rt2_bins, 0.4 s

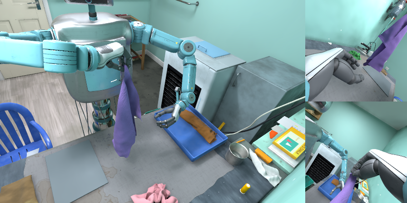R 459 -40 519, -25 50 -83, -11 84 53, 0, tips 11 46 123, 20 49 125, 4 55 127. L 460 154 176, -33 -89 -31, -94 35 0, 30, tips 15 -25 125, 21 -69 125, 4 -70 125. Base. Camera 945 -253 814, -62 46 -64, 53 84 9

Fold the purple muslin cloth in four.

0 129 128 128 128 128 135 255 128 128 128 128 128 128 128 128 128 132 117 125 112 138 125 207 128 124 128 128 131 128 129 131 128 128 128 128
